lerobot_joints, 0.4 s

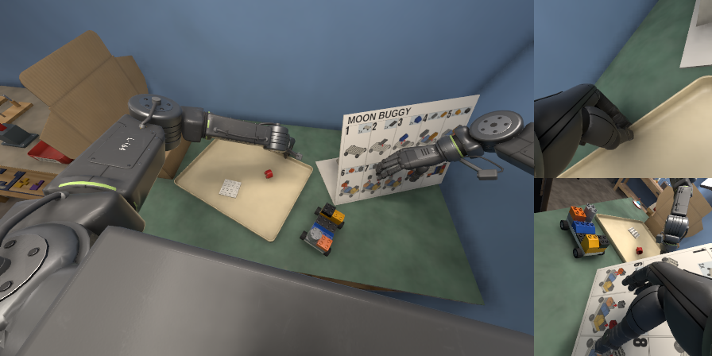R joints 95 66 -109 92 129 -67 -84, 469 -289 138, 0 0 -100, -11 99 0, 80, tips 13 -7 104, 18 85 106, 3 85 106, -11 86 102, -23 82 89. L joints 78 24 -108 89 39 -51 76, 570 39 21, -1 0 -100, -97 23 1, 0, tips 11 -33 104, 15 -42 105, 5 -43 104, -8 -36 47, -18 -35 42. Torso joints 727. Camera 121 14 582, 50 12 -86, 23 -97 0
{"right_j1.pos": 94.5, "right_j2.pos": 65.7, "right_j3.pos": -108.7, "right_j4.pos": 91.8, "right_j5.pos": 129.5, "right_j6.pos": -66.8, "right_j7.pos": -83.8, "right_grip.pos": 99, "right_thumb_x.pos": 13.1, "right_thumb_y.pos": -7.1, "right_thumb_z.pos": 104.3, "right_index_x.pos": 17.7, "right_index_y.pos": 85.3, "right_index_z.pos": 105.5, "right_middle_x.pos": 3.2, "right_middle_y.pos": 85.3, "right_middle_z.pos": 105.7, "right_ring_x.pos": -10.6, "right_ring_y.pos": 85.8, "right_ring_z.pos": 102.2, "right_little_x.pos": -22.6, "right_little_y.pos": 82.4, "right_little_z.pos": 88.6, "left_j1.pos": 77.9, "left_j2.pos": 24.4, "left_j3.pos": -107.9, "left_j4.pos": 88.9, "left_j5.pos": 39.3, "left_j6.pos": -51.4, "left_j7.pos": 76.3, "left_grip.pos": 0, "left_thumb_x.pos": 10.9, "left_thumb_y.pos": -32.7, "left_thumb_z.pos": 104.1, "left_index_x.pos": 15.1, "left_index_y.pos": -41.9, "left_index_z.pos": 105.1, "left_middle_x.pos": 4.9, "left_middle_y.pos": -43.5, "left_middle_z.pos": 104.3, "left_ring_x.pos": -8.3, "left_ring_y.pos": -36.2, "left_ring_z.pos": 46.6, "left_little_x.pos": -18.3, "left_little_y.pos": -35.4, "left_little_z.pos": 42.3, "t1.pos": 727.0}

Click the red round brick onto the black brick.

{"right_j1.pos": 94.5, "right_j2.pos": 65.6, "right_j3.pos": -108.7, "right_j4.pos": 91.7, "right_j5.pos": 129.5, "right_j6.pos": -66.8, "right_j7.pos": -83.8, "right_grip.pos": 99, "right_thumb_x.pos": 13.1, "right_thumb_y.pos": -7.3, "right_thumb_z.pos": 104.6, "right_index_x.pos": 17.7, "right_index_y.pos": 86.0, "right_index_z.pos": 105.5, "right_middle_x.pos": 3.2, "right_middle_y.pos": 85.5, "right_middle_z.pos": 105.7, "right_ring_x.pos": -10.7, "right_ring_y.pos": 86.0, "right_ring_z.pos": 102.2, "right_little_x.pos": -23.3, "right_little_y.pos": 85.3, "right_little_z.pos": 86.8, "left_j1.pos": 77.6, "left_j2.pos": 25.7, "left_j3.pos": -106.7, "left_j4.pos": 84.1, "left_j5.pos": 40.5, "left_j6.pos": -51.9, "left_j7.pos": 77.2, "left_grip.pos": 0, "left_thumb_x.pos": 17.1, "left_thumb_y.pos": -60.1, "left_thumb_z.pos": 89.7, "left_index_x.pos": 16.6, "left_index_y.pos": -29.3, "left_index_z.pos": 99.2, "left_middle_x.pos": 4.5, "left_middle_y.pos": -36.7, "left_middle_z.pos": 100.8, "left_ring_x.pos": -8.4, "left_ring_y.pos": -36.4, "left_ring_z.pos": 46.3, "left_little_x.pos": -18.0, "left_little_y.pos": -35.4, "left_little_z.pos": 42.3, "t1.pos": 727.3}
